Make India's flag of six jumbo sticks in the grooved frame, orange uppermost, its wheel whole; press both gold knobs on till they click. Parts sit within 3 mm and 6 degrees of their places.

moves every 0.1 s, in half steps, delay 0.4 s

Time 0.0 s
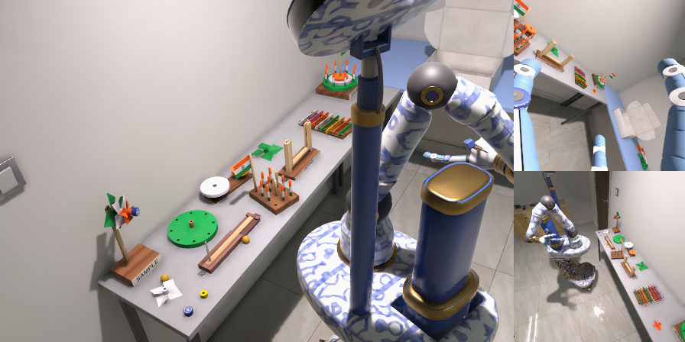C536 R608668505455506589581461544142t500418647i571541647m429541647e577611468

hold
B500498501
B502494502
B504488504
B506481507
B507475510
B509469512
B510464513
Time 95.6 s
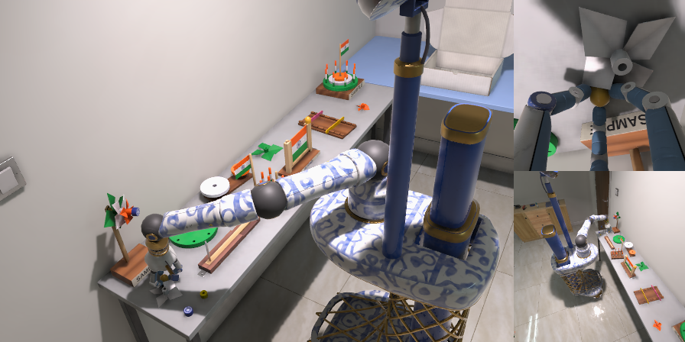C536 R398767497484597519401486490021t500482648i517511648m485509647e486686479

hold
Ri469481475
Ri469480475
Rm530484476
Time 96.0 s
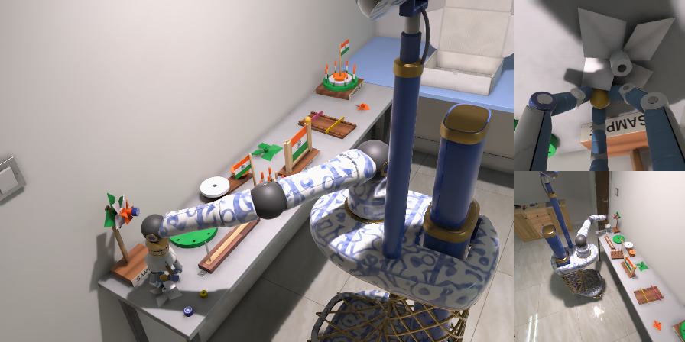C536 R397767497484597519401486490017t500483645i515510645m486507645e486686479

R499494504
R496484512
R498462513
R503438510500498500500
R510418510e513440492
R519406517501498498500e519428492
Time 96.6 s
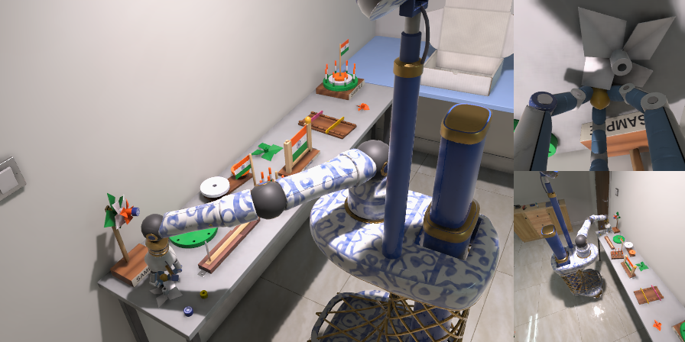C536 R397766498484597519401486490017t500483645i515510645m486507644e486685480

R534408528501498498500
R548418539501498498500
R562432550501498498500
R572448560501498498500
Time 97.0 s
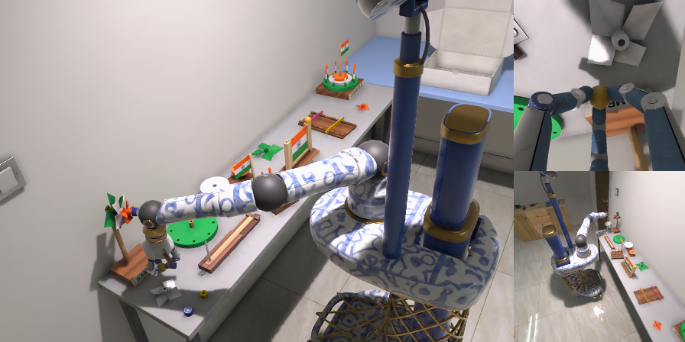C536 R398752500484597518402486489017t500483645i515510645m486507644e489673478

R578460562501498498500i469479475m530485477
R580464563501498498500
R579466565501498498500
R579466565501498498500
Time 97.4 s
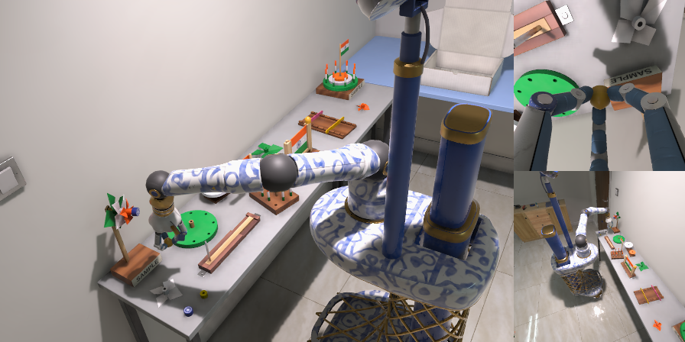C536 R410735510484597518402486488017t500483645i515510645m486507644e498656474

R579466565501498498500
R580466566502498497500e540442523
R579468568502498497500
R581470569501498498500
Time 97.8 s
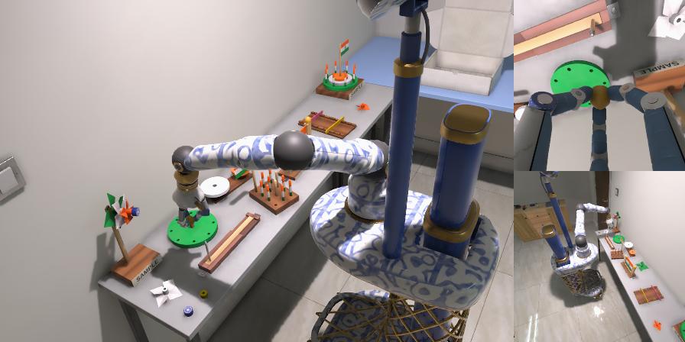C536 R427727523483597518402486486017t500483645i516509645m487508644e508642474

R581474569501498498500
R578478572
R577482574501498498500
R579484575e533462543
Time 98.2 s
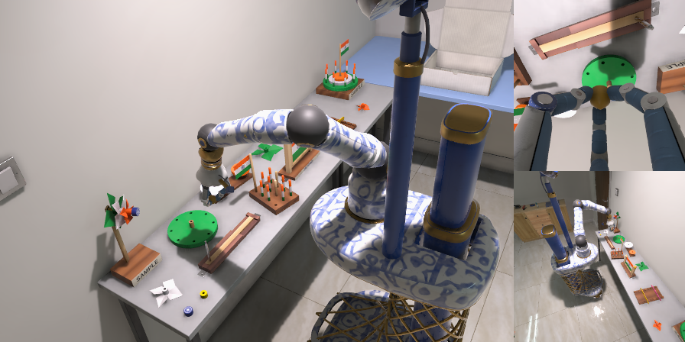C536 R445720537483597518402486484017t500483645i516509645m487508644e517629480

R579488575501498498500i469479474e532464547
R577492577e528470546
R576494578503498500500e520476543
R576496578e506486535
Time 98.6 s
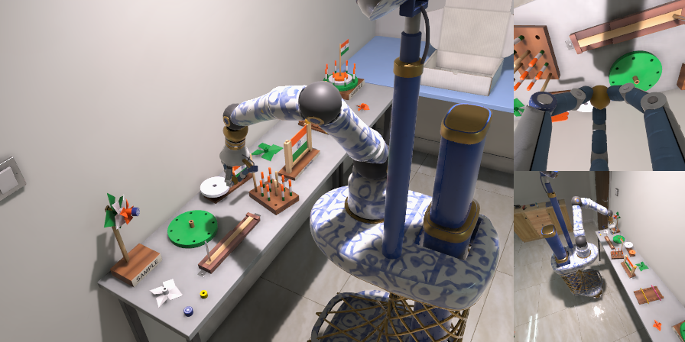C536 R463716552483597517403486482017t500483645i516509645m487508644e525620489

R571500582e500490543
R565502587501498498500e501488558
R558504592e496492568
R550506596e487498570
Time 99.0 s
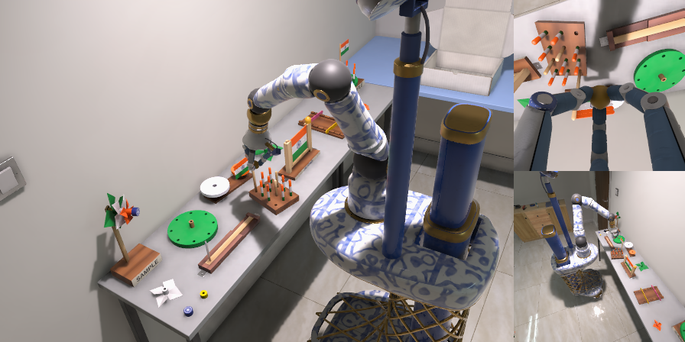C536 R480715568483597517403486480017t500483645i516509645m487508644e530614499

R542508600503498500500
R536510601
R533518598503498500500
R528526592
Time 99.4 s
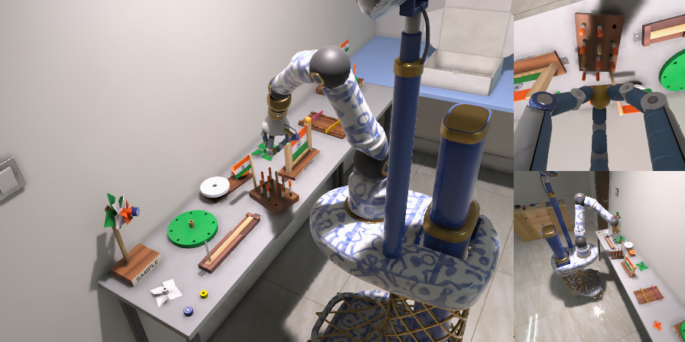C536 R494716587483597516403487479017t500483645i516509645m487508644e529612514

R520528573
R514526548
R508518526
hold
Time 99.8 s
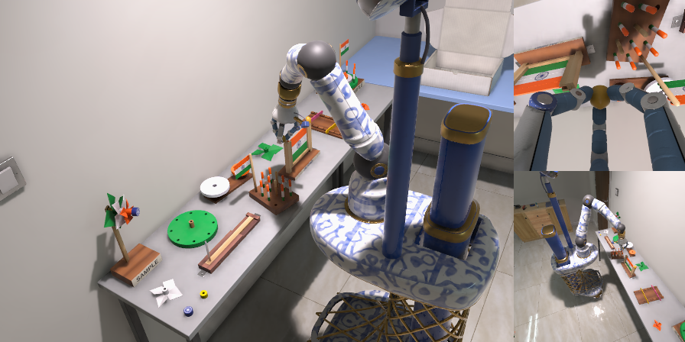C536 R502719608484597517403488477017t500483645i516509645m487508644e520617530

hold
R500498500i469478473m529485478
hold
R500502500
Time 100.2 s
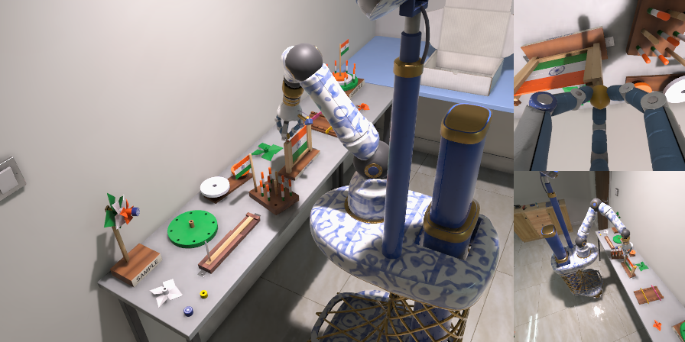C536 R505724617484597517403488477017t500483645i516509645m487508644e517621536

R501508498502498501500
R501514498503498502500
R500512500
R498506503
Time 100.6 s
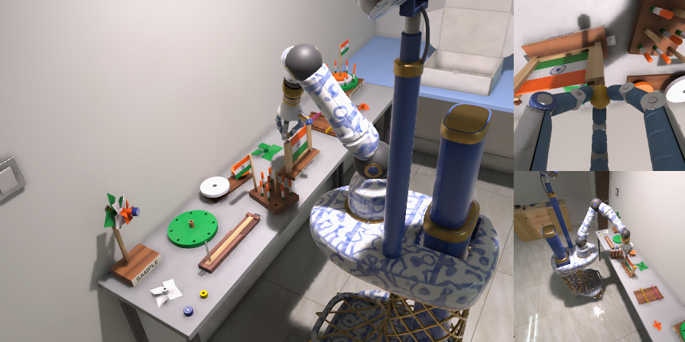C536 R505724617484597517403488477017t500483645i516509645m487508644e517621536

R498506503
R499506502
R500506500
R501506498
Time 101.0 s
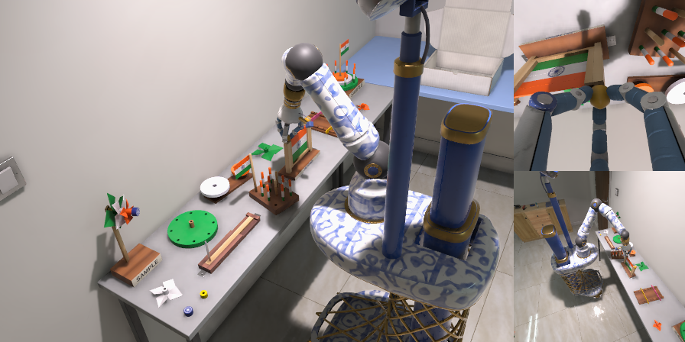C536 R505726617483597519404488476017t500483645i516509645m487508644e517621537

hold
hold
hold
R500508500
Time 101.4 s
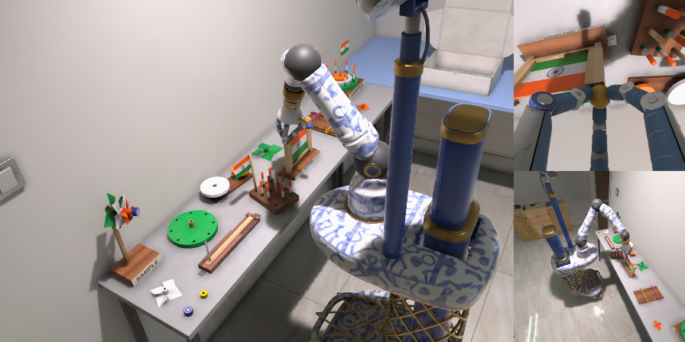C536 R505728618483597519404488476017t500483645i516509645m487508644e516622538

R500516500
R500518500
R501516498
R500518500
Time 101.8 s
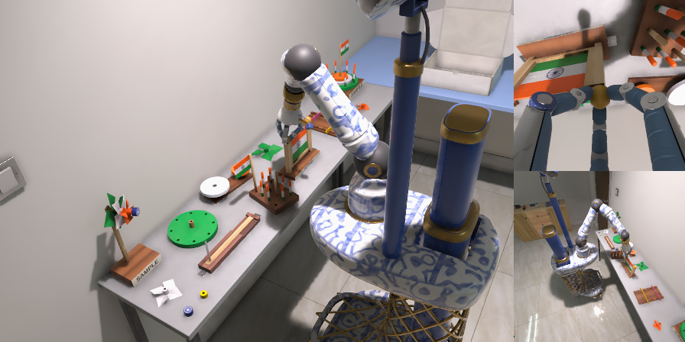C536 R505729618483597519404487476017t500483645i516509645m487508644e516622538

R500520500t500524485i468481475m530482475
R498520499
R498520499
hold
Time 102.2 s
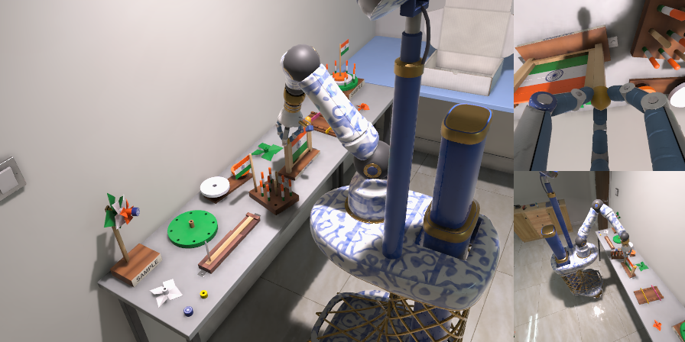C536 R505730618483597519404488476017t500485644i515511645m487509644e516622539

hold
R498512499
R498506499
R498500499
R498494499
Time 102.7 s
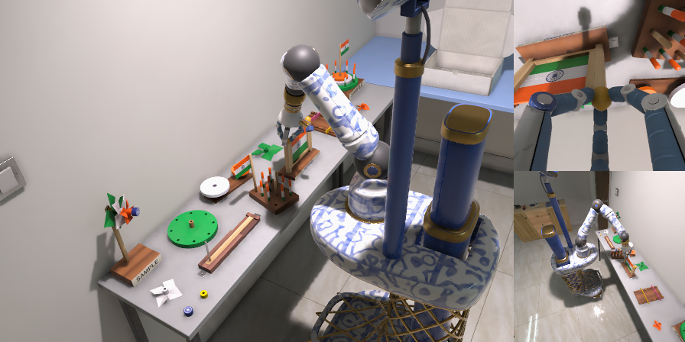C536 R505730618483597519404488476017t500485643i515511645m487509644e516622539

hold
Rt500522487i471483479m527484480
Rt500525484i468481475m530483476
hold
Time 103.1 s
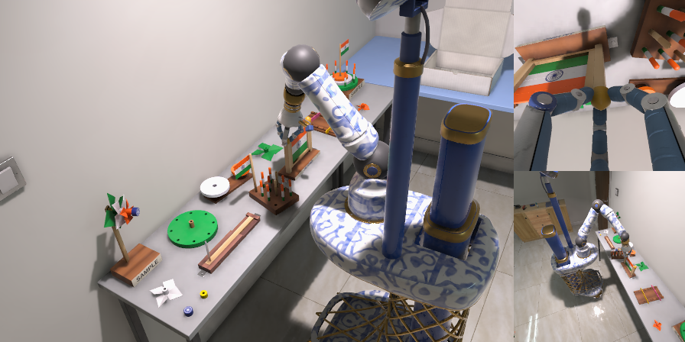C536 R505730618483597519404488476017t500484644i515510645m486508644e516622539

Rt500520489i475485483m524486484
Rt500507497i491494496m509495496
R501498498t500499500i500500501m499500500
R501500498t500499500i501501500m499501500
R501498498t500499499i501501499m499501499
R504478495t500498499i501501499m499501499
R509454492t500494500i505503500m495503500
R510424490t500492501i506503501m493504501
R508406493m493504502
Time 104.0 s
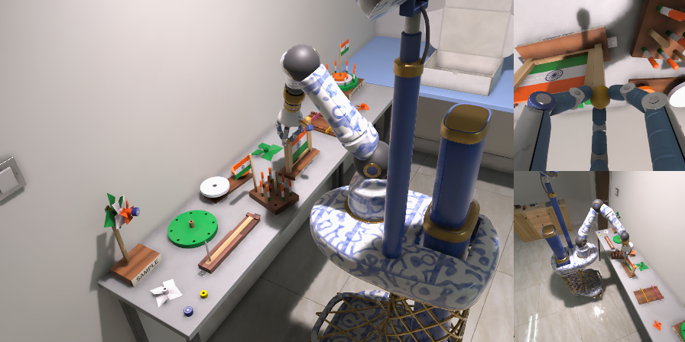C536 R505730618483597519404488476022t500481645i517511646m484509645e516622539

R506418495t500496501i503501501e539474469
R504440498t500498501i502500501e527484481
R500468500e512494491
Ri501500500e501498498
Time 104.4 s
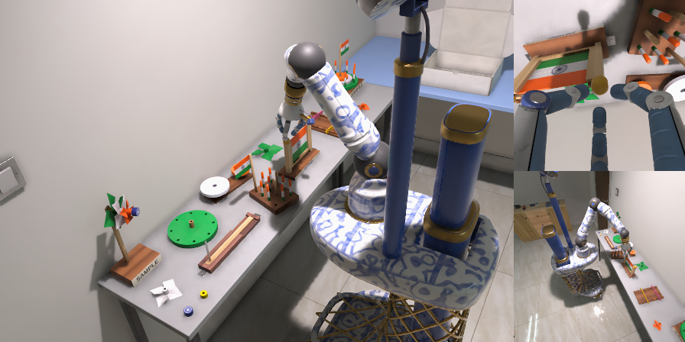C536 R506717616482597519404487476034t500475645i522514646m479512645e523616531

Rm499500500
hold
hold
hold
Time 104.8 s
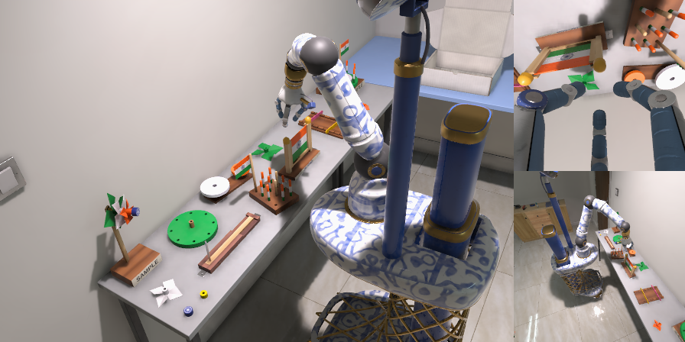C536 R507706615483597519404487476039t500472646i524514647m476514646e526614529

hold
hold
hold
hold
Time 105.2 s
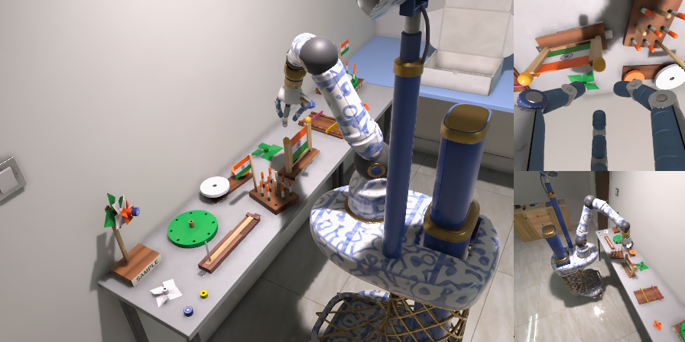C536 R507706615483597519404487476040t500472647i524514647m476514646e526614529

hold
hold
hold
hold
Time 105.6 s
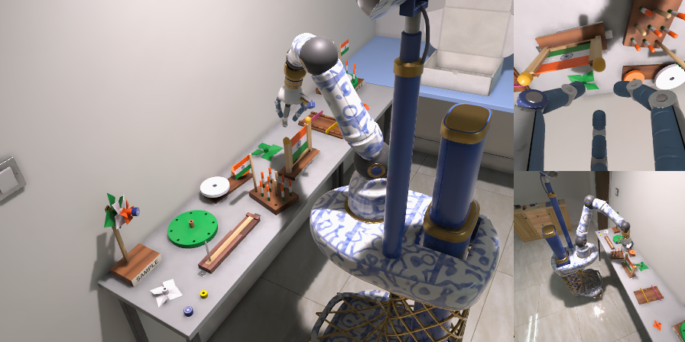C536 R507706615483597519404487476040t500472647i524514647m476514646e526614529

hold
hold
hold
hold
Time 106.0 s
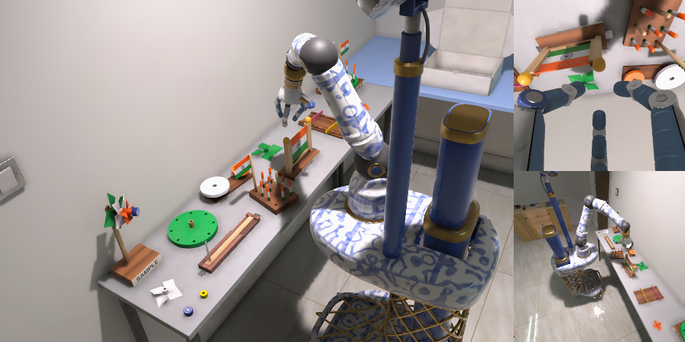C536 R507706615483597519404487476040t500472647i524514647m476514646e526614529

done
